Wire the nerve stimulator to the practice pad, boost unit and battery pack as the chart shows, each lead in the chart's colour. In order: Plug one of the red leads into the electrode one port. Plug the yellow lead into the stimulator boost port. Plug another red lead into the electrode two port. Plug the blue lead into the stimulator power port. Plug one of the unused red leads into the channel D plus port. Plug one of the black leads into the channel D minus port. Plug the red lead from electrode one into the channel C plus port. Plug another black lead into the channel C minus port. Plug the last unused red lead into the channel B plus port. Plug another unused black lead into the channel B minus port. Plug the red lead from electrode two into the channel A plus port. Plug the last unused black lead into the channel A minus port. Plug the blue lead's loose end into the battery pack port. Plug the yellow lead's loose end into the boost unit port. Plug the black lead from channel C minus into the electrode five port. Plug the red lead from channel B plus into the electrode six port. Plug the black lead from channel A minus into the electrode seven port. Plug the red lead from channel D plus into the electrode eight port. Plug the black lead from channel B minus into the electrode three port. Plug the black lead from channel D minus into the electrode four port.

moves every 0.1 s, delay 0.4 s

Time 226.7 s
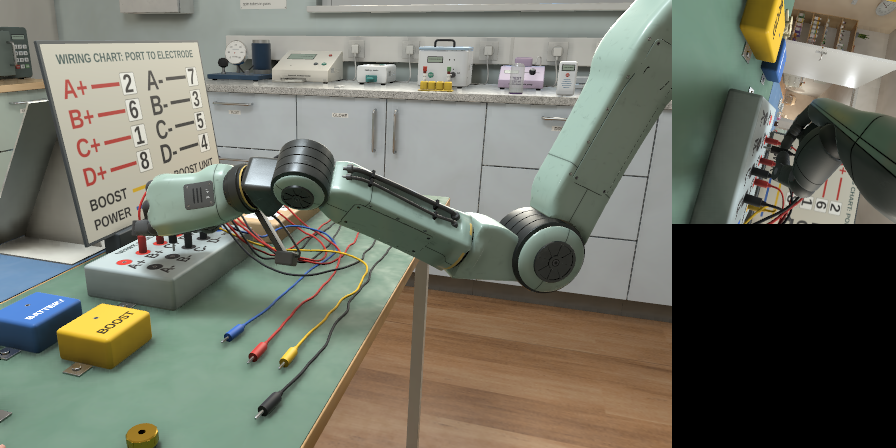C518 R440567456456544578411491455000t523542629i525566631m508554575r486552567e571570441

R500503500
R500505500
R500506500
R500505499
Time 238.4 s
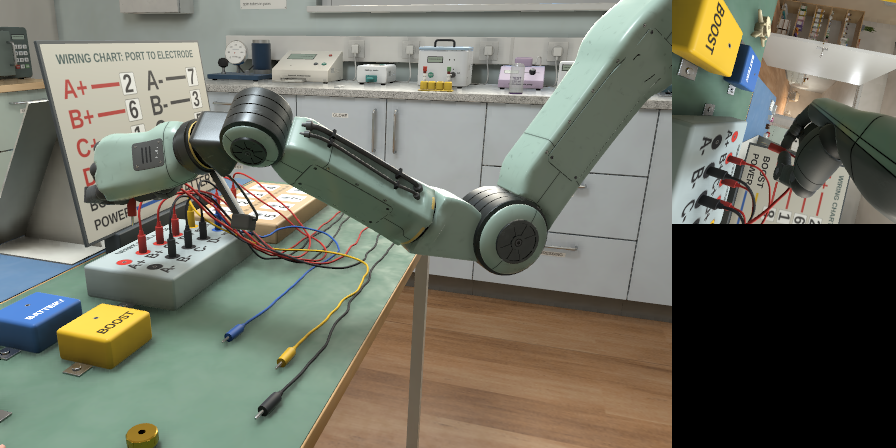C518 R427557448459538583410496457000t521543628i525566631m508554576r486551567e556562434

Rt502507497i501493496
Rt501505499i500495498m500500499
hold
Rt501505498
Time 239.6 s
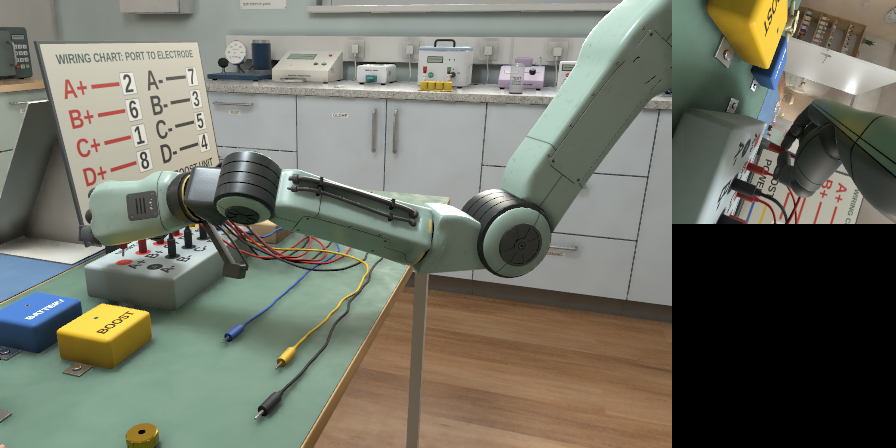C518 R424566449458536583411499455000t522542629i525566631m508554575r486551567e557562436

R500505500
R500506499
R500505499
hold
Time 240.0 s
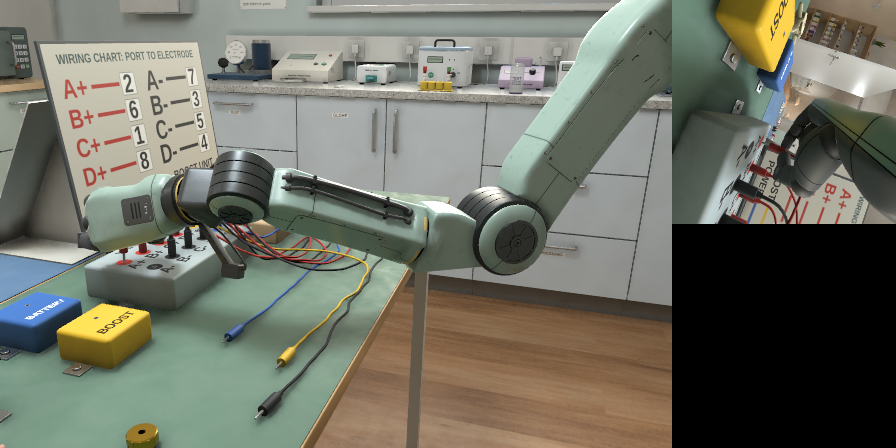C518 R424568449459536584410501455000t522542629i525566631m508554575r486551567e556562435

R500503500
hold
Ri501494497m500500501
Rt501507497i501493496
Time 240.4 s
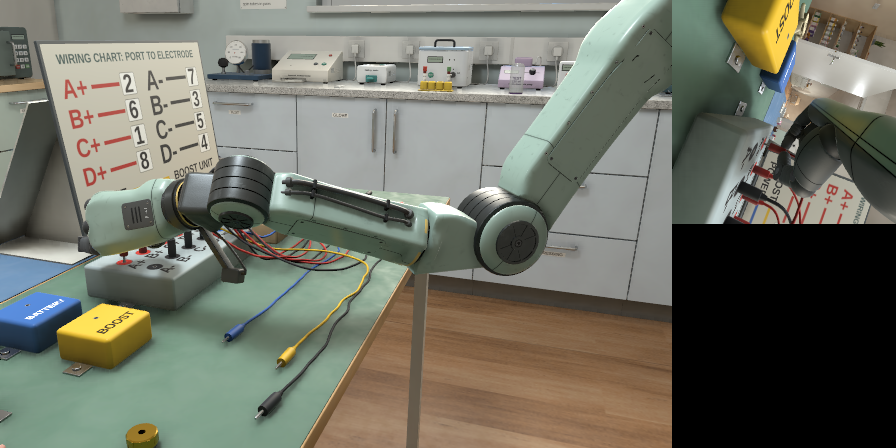C518 R424569449459536584410501455000t521542629i525566631m508554575r486551567e556562435

Rt501508497
Rt502509496i502491495
Rt502510496i502490495
Rt502512494i502488493
R500504500t503516491i503484489
R500505500t503517491i504483489
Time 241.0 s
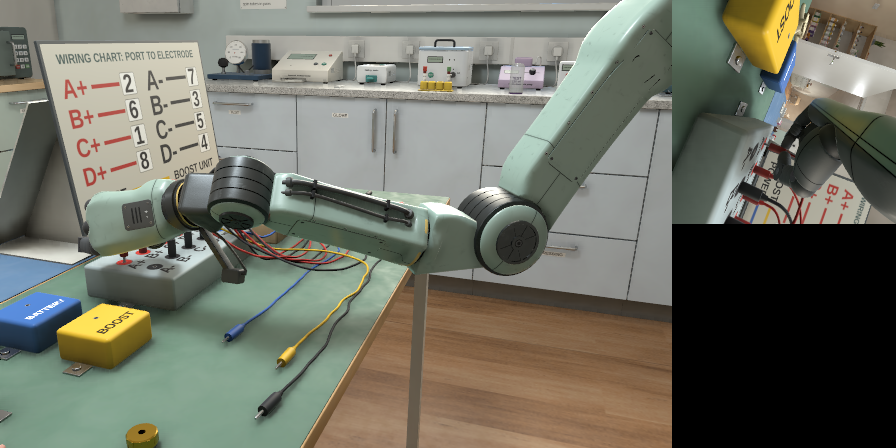C518 R424569449459536584410501455000t521543629i525566631m508554576r486551567e556562435

R500505500i504482489
R500505500t503517491
R500505500
hold
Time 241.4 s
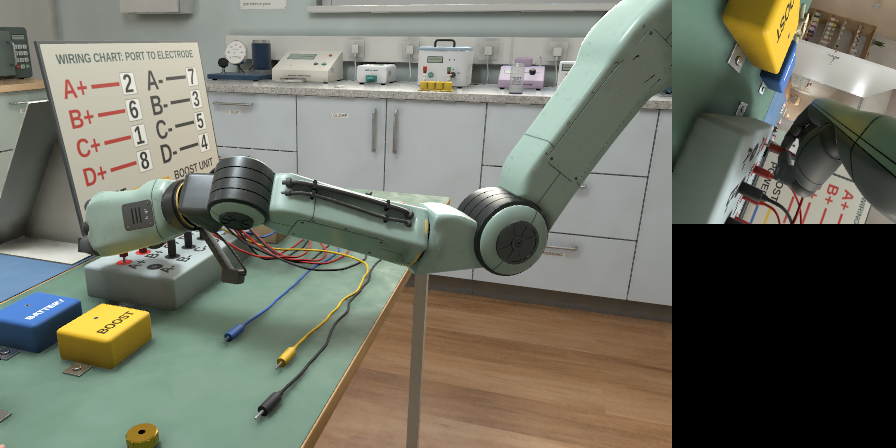C518 R424569449459536584410501455000t521543628i525567631m508554576r486551567e556562435

R500505500
R500504500
R501507501
R501510501
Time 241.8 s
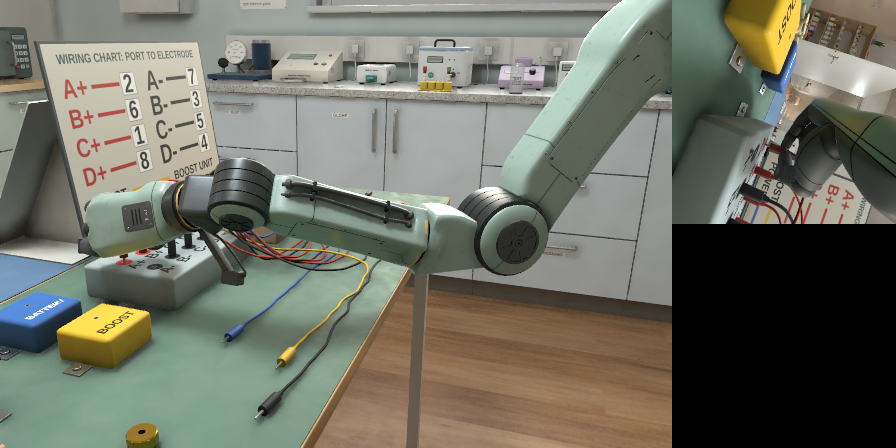C518 R424570449459536584410501455000t521543628i525566631m508554576r486551567e556562435

R501512501
R501514500
R501516501
R502517501
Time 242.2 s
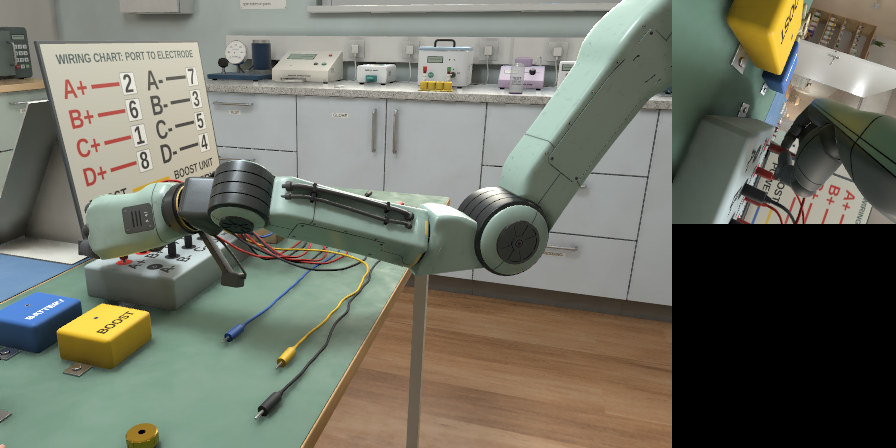C518 R424571449459536584411501455000t520544628i525566631m508554576r486551567e556562435

hold
hold
hold
R501506500501500498500t503509496i502490495
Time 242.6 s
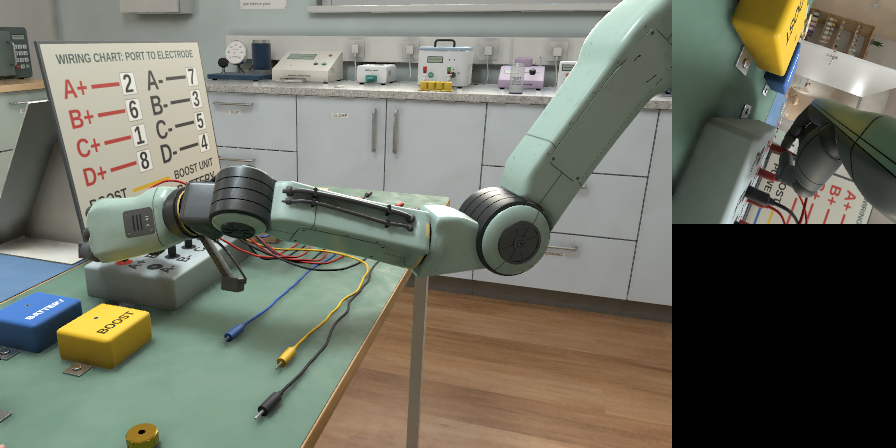C518 R424572449458536583411500455000t519544628i524567632m508554576r486551567e557562435

R500501499t500499500i500499500
R500499498i500501500
R501498497
R503496493t500500499i500501499
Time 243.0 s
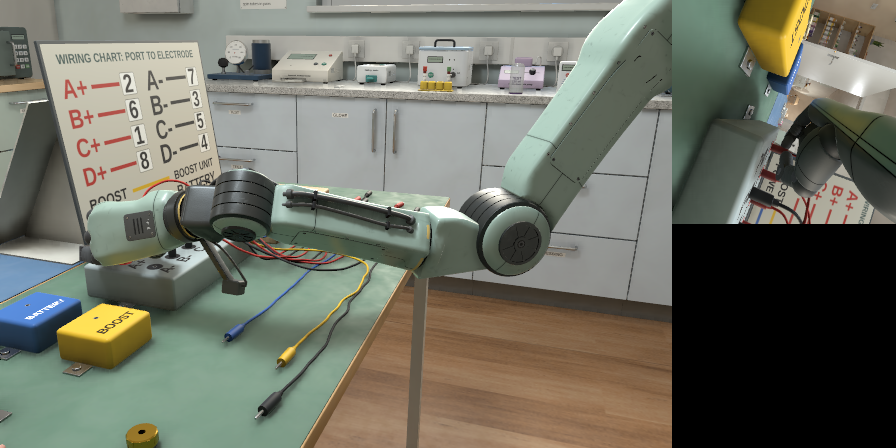C518 R424573449459536584411501455000t519544628i524567632m508554576r486551567e557562435

R505493489t500499500i500501500
R507486486t501495500i499506499m500499505r500498505
R511480482499501500500t502493501i499508499m500498509r500499506
R519476474491504501500t503495500i499506499m500498509r500499506
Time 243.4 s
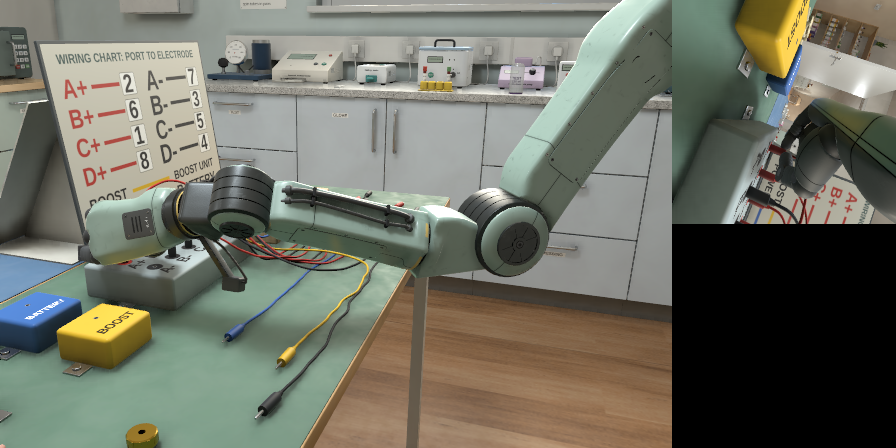C518 R425571448459536584411502455000t519543628i524568632m508554576r486551567e557562435

R526476467483508501500t503499501m500500507r500499507
R528480467478511501500m500500503
R527484470474513502500m500500503r500499504
R527488470472514502500m500500502
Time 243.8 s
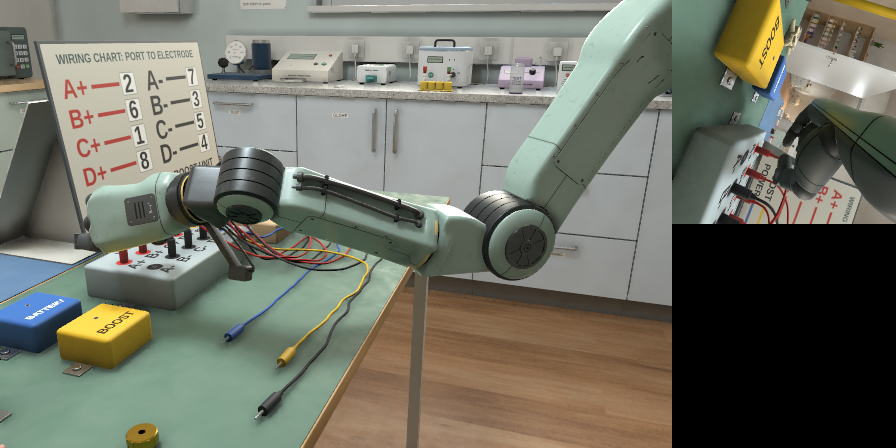C518 R432562438461544581409497459008t521536628i523576631m508552585r487550574e558563431

R529491469472514502500r500500501
R531494468472514502500
R531496468472514502500
R531498469472514502500
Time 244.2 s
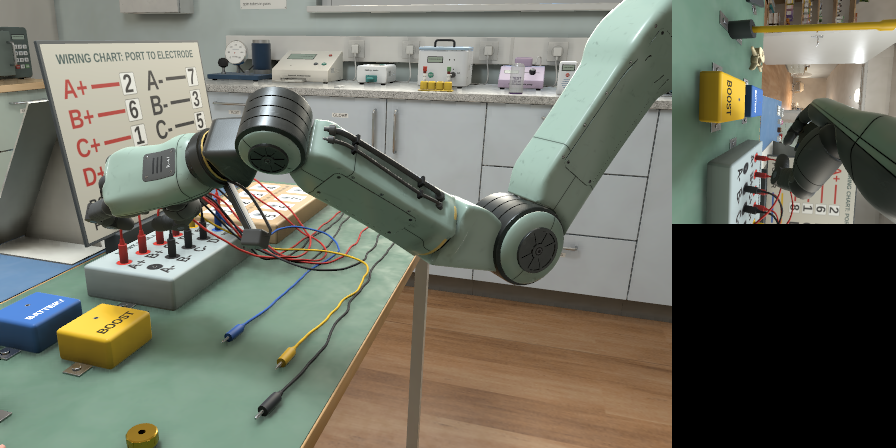C518 R445556424473572564404482480008t522537629i523576631m508552589r487548579e558561426

R530501471471514501500
R529504472471513501500
R529508473472513501500
R530515471472514502500
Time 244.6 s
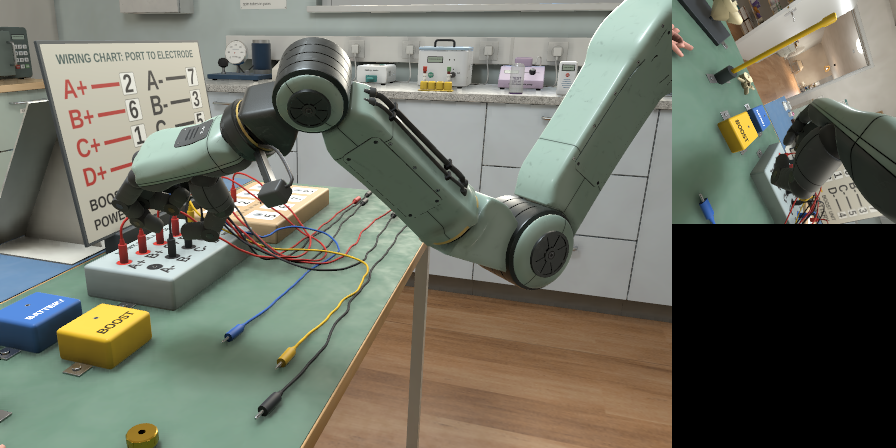C518 R459555409480592534403476509008t522537629i523576631m508552589r487549579e561562422

R531522471472514502500
R530530472473513501500
R529537474474512501500
R526543476479509501500
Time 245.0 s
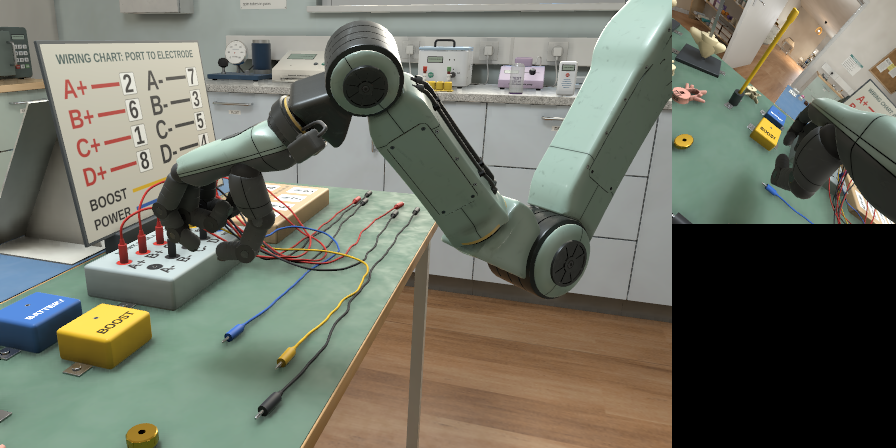C518 R471559397481598501408482534008t522537629i523576631m508552589r487549579e568566423

R521544480485507501500
R513539487492504501500
R505530494497501500500
R501517499
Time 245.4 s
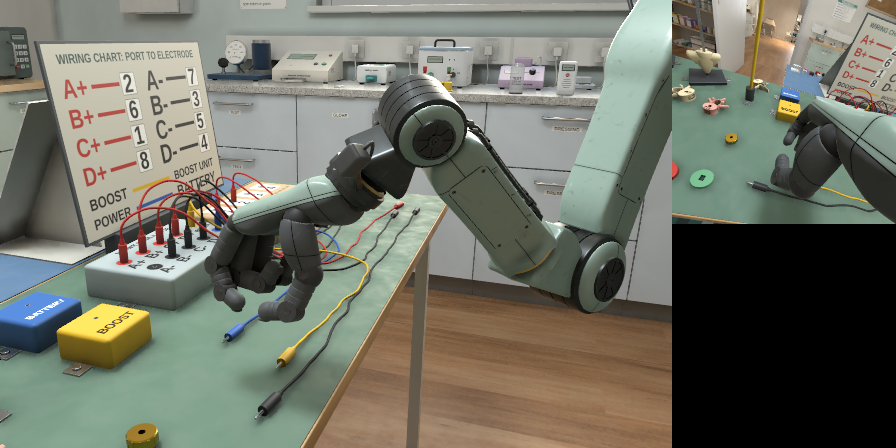C518 R484573384476592469415496553008t523537629i523576631m508552589r487549579e584573429

R500506500
hold
hold
hold
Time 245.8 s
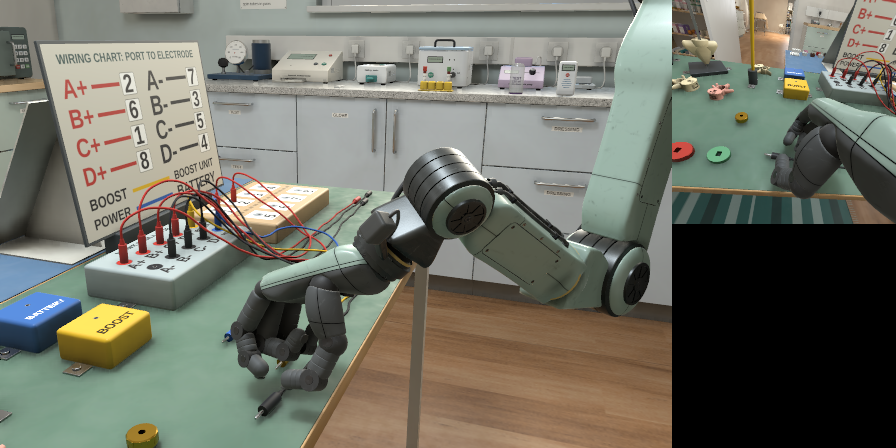C518 R487586380475589463417500556008t522537629i523576631m508552589r487549579e591576433

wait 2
R501507500
R501512501500500501500
R501514501
R500512500
R500510499
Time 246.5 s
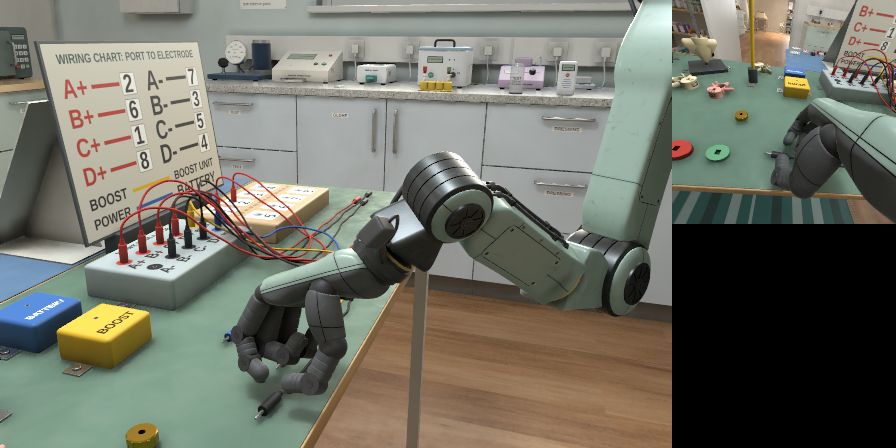C518 R487588381475589463417500556008t522537629i523576631m508552589r487549579e592576434

R500508499
R500506500
hold
hold
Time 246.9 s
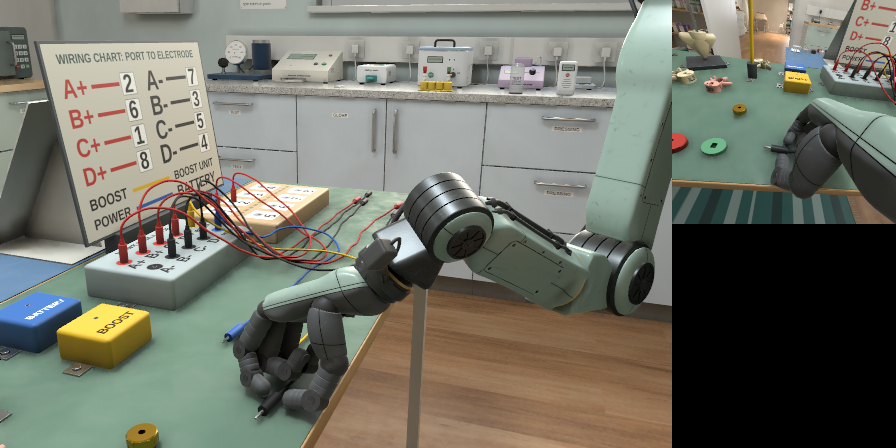C518 R487591381474589462417500556007t523538628i523576631m508552589r487549579e594576435

Rt499502500i500497500
R500506500t499503500i501495500
hold
Ri501496501
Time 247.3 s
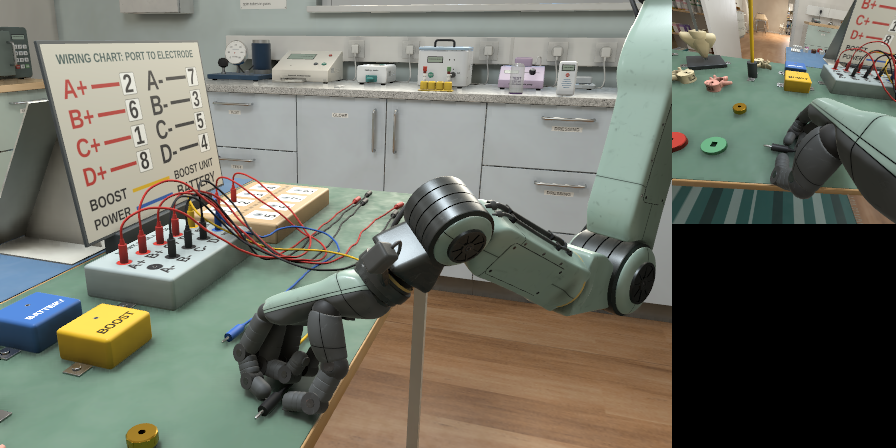C518 R487591381474589462417500556007t523538628i524576630m508552589r487549579e594576435

Rt499502501i500496501
Rt499502501i500495500
Rt499503501i500495500
Rt499499500i500499500
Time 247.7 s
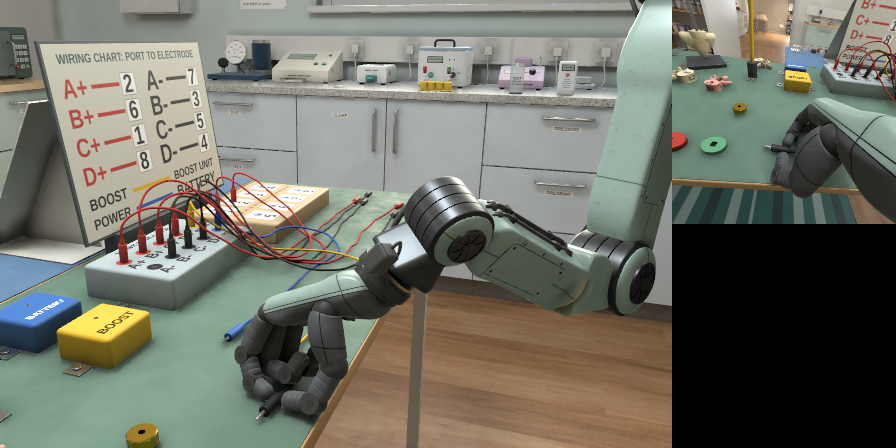C518 R487592381474589462417500556002t523540628i525570631m508552589r487549579e594576435

Rt499503499i500497498m500500499r500500499
Rt499507497i501494496m500500496r500500496
Rt500510496i502491495
Rm500500496r500500496
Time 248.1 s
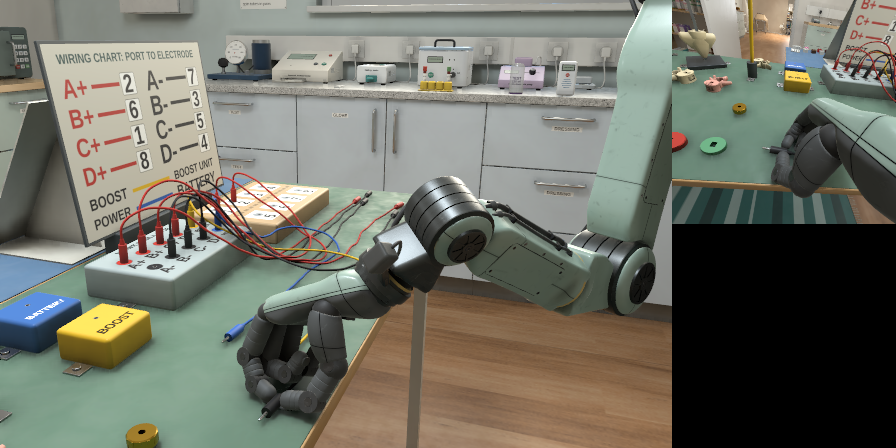C518 R487591381474589462417500556000t523541629i525567631m508552589r487549579e594576435

Rm500500496r500500497
Rm500500496r500500497
R499506500t500510496m500500496r500501497
Ri501492496m500500496r500501497
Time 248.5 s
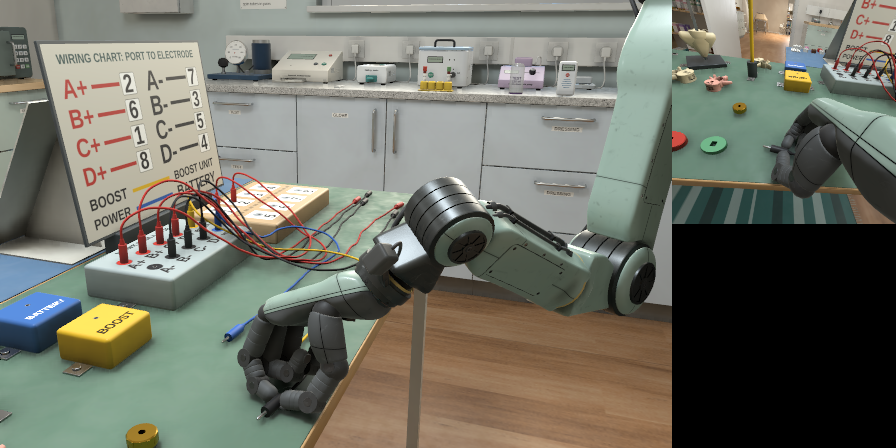C518 R487592381474589462417500556000t524541627i525566630m508552585r487549575e594576435

hold
R499505500m500501497r500501497
R500499501
R501487503
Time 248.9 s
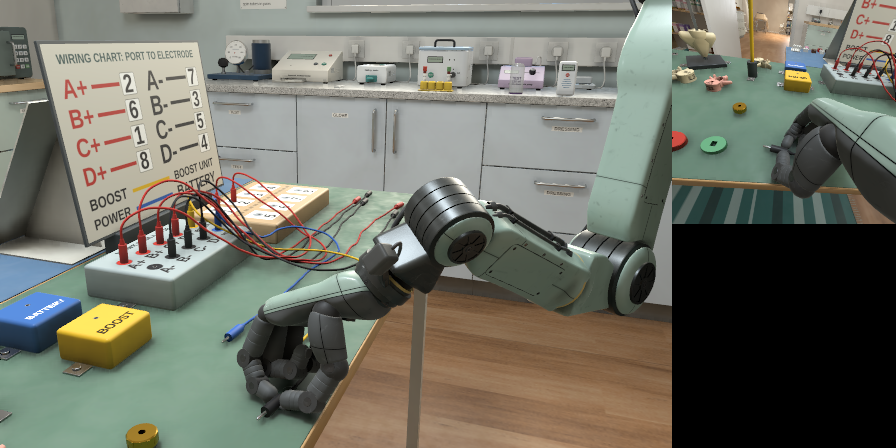C518 R487592381474589462417500556000t524542627i525566629m508552579r487550571e594576435

R500471507501500500500t500508497i502493497m500501499r500501499
R496457513503498500500t500505498i501496498m500501499r500501499
R490451518509496499500t499504498
R484450521516493499500t500505498i500495498
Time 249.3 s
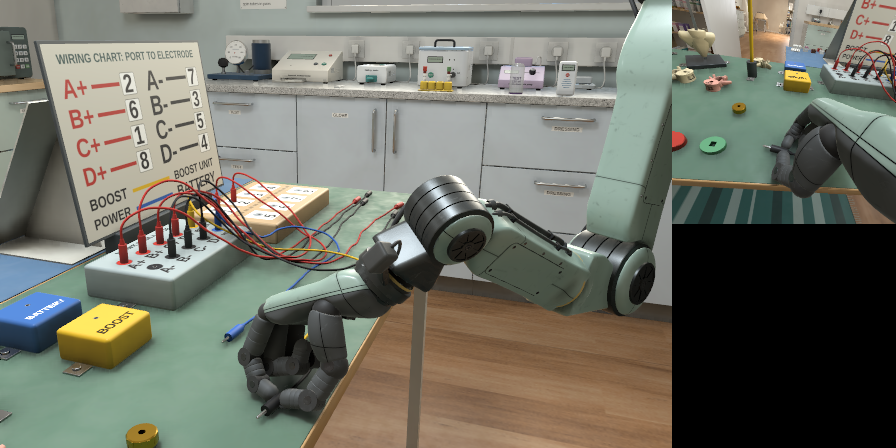C518 R488588382474589463417500556000t524542628i525566630m508553577r487551568e594576435

R478452524521490499500t500507497i501494497
R474455527524489499500i501493496
R474463529526489499500t501509496i502492496
R475475528526488499500t501510495i502491495
